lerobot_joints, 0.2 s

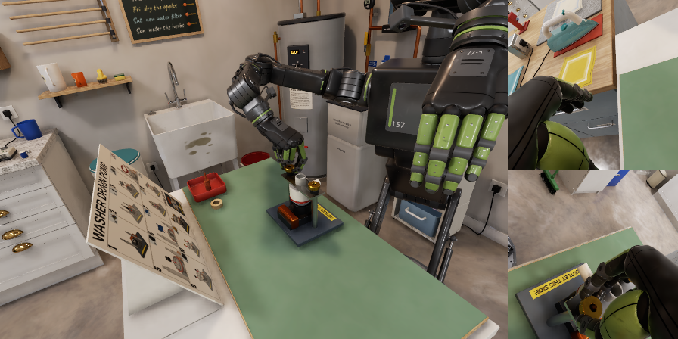R joints 123 59 -117 100 140 -72 -67, 416 -220 155, 1 1 -100, -14 99 1, 16, tips 15 31 124, 24 59 125, 8 64 126, -10 41 57, -22 41 52. L joints 101 24 -59 90 65 -108 55, 526 95 304, 0 0 -100, -100 0 0, 96, tips 15 12 123, 21 -106 124, 4 -106 125, -13 -107 122, -28 -104 102. Torso joints 405. Base. Camera 911 130 496, -62 -61 -49, -64 76 -12
{"right_j1.pos": 122.6, "right_j2.pos": 59.0, "right_j3.pos": -117.2, "right_j4.pos": 99.9, "right_j5.pos": 139.9, "right_j6.pos": -71.7, "right_j7.pos": -67.4, "right_grip.pos": 17, "right_thumb_x.pos": 14.7, "right_thumb_y.pos": 30.8, "right_thumb_z.pos": 123.9, "right_index_x.pos": 24.2, "right_index_y.pos": 59.4, "right_index_z.pos": 125.5, "right_middle_x.pos": 7.8, "right_middle_y.pos": 63.9, "right_middle_z.pos": 126.1, "right_ring_x.pos": -10.1, "right_ring_y.pos": 40.9, "right_ring_z.pos": 57.2, "right_little_x.pos": -21.6, "right_little_y.pos": 41.4, "right_little_z.pos": 51.6, "left_j1.pos": 100.9, "left_j2.pos": 23.7, "left_j3.pos": -58.9, "left_j4.pos": 89.7, "left_j5.pos": 64.9, "left_j6.pos": -108.1, "left_j7.pos": 55.4, "left_grip.pos": 100, "left_thumb_x.pos": 15.0, "left_thumb_y.pos": 12.0, "left_thumb_z.pos": 123.1, "left_index_x.pos": 21.1, "left_index_y.pos": -105.6, "left_index_z.pos": 124.2, "left_middle_x.pos": 4.0, "left_middle_y.pos": -106.2, "left_middle_z.pos": 125.3, "left_ring_x.pos": -12.6, "left_ring_y.pos": -106.9, "left_ring_z.pos": 121.5, "left_little_x.pos": -28.2, "left_little_y.pos": -104.4, "left_little_z.pos": 102.2, "t1.pos": 404.5, "forward.pos": 0.0, "left.pos": 0.0, "turn_left.pos": 0.0}

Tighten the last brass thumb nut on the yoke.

{"right_j1.pos": 129.0, "right_j2.pos": 65.9, "right_j3.pos": -121.0, "right_j4.pos": 110.4, "right_j5.pos": 127.7, "right_j6.pos": -58.1, "right_j7.pos": -38.2, "right_grip.pos": 1, "right_thumb_x.pos": 17.9, "right_thumb_y.pos": 59.0, "right_thumb_z.pos": 112.1, "right_index_x.pos": 21.0, "right_index_y.pos": 44.3, "right_index_z.pos": 119.5, "right_middle_x.pos": 5.8, "right_middle_y.pos": 45.4, "right_middle_z.pos": 117.0, "right_ring_x.pos": -10.5, "right_ring_y.pos": 41.0, "right_ring_z.pos": 57.2, "right_little_x.pos": -21.2, "right_little_y.pos": 41.3, "right_little_z.pos": 51.5, "left_j1.pos": 101.0, "left_j2.pos": 23.6, "left_j3.pos": -59.0, "left_j4.pos": 89.6, "left_j5.pos": 64.8, "left_j6.pos": -108.1, "left_j7.pos": 55.3, "left_grip.pos": 100, "left_thumb_x.pos": 15.0, "left_thumb_y.pos": 11.9, "left_thumb_z.pos": 123.1, "left_index_x.pos": 21.1, "left_index_y.pos": -105.6, "left_index_z.pos": 124.2, "left_middle_x.pos": 4.0, "left_middle_y.pos": -106.2, "left_middle_z.pos": 125.3, "left_ring_x.pos": -12.6, "left_ring_y.pos": -106.9, "left_ring_z.pos": 121.5, "left_little_x.pos": -28.2, "left_little_y.pos": -104.3, "left_little_z.pos": 102.2, "t1.pos": 404.7, "forward.pos": 0.0, "left.pos": 0.0, "turn_left.pos": 0.0}
